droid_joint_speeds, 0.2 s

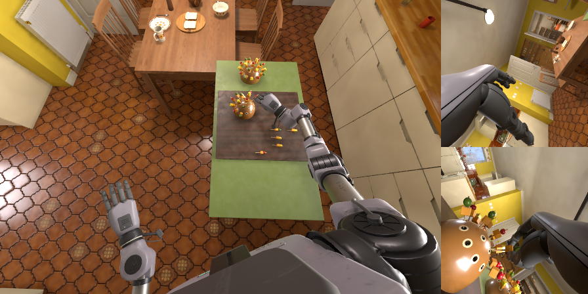R joints 19 32 53 135 -48 -141, 627 -401 128, 87 9 -49, 33 64 70, 0, tips 15 36 124, 21 58 125, 5 45 63, -12 43 56, -28 40 51. L joints -49 23 130 -83 -24 71, 331 315 261, 68 42 -61, -73 29 -62, 96, tips 15 12 123, 26 -105 124, 5 -106 125, -16 -106 122, -40 -102 103. Torso joints 636. Base. Camera 209 -18 840, 29 -11 -95, -35 -94 0

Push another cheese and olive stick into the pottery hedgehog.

[0.02, -0.03, 0.01, -0.09, 0.04, 0.00, 1.00, 0.000, 0.000, 0.000, 0.000, 0.000, 0.000, 0.000, 0.000, 0.000, 0.000, 0.000, 0.000, 0.000, 0.000, 0.000, 0.00, 0.00, 0.00, 0.00, 0.00, 0.00, 0.00, 0.000, 0.000, 0.000, 0.000, 0.000, 0.000, 0.000, 0.000, 0.000, 0.000, 0.000, 0.000, 0.000, 0.000, 0.000, 0.000, 0.000, 0.000, 0.00]
